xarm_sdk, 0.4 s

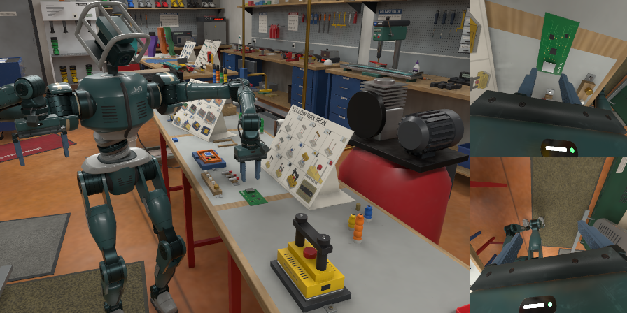R 358 -333 232, 0 0 -100, 0 -100 0, 110. L 535 302 66, -1 1 -100, -26 -97 0, 44. Base. Camera 1531 -451 622, -77 53 -36, 57 82 -1
right.set_servo_cartesian([357.6, -332.9, 232.1, -179.9, 0.0, -0.1])
right.set_gripper_position(850)
left.set_servo_cartesian([534.8, 301.8, 65.5, -179.8, 0.5, -15.2])
left.set_gripper_position(342)
base.move(0.0, 0.0, 0.0)

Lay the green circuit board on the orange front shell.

right.set_servo_cartesian([357.4, -332.9, 231.8, -179.9, 0.0, -0.1])
left.set_servo_cartesian([535.9, 300.5, 39.7, -179.8, 0.6, -15.2])
base.move(0.1, 0.0, 0.0)
